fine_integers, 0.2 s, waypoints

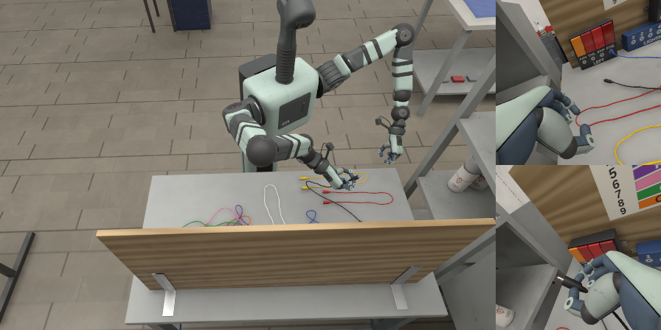R 456 38 276, 38 89 -26, 85 -45 -29, 3, tips 13 27 91, 15 47 92, 5 38 53, -8 36 46. L 398 286 150, -10 -42 -90, -97 25 -1, 10, tips 14 -23 91, 14 -56 92, 5 -36 63, -8 -34 56. Base. Camera 808 -597 1247, -51 29 -81, 53 85 -3
45570,3800,27616,-18198,-8423,-11357,268,1254,2732,9061,1546,4723,9192,544,3798,5276,-847,3617,4649,39788,28597,15037,16915,-21921,3989,1023,1442,-2318,9077,1434,-5574,9183,525,-3629,6258,-836,-3370,5578,0,0,0

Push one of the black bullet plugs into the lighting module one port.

45942,3202,26384,-19359,-7592,-11655,0,1546,4628,7957,1881,2942,7963,546,3800,5269,-845,3620,4642,39777,28616,15029,16919,-21931,3996,1043,1451,-2245,9119,1397,-5562,9159,523,-3637,6276,-837,-3383,5615,-1,-1,1
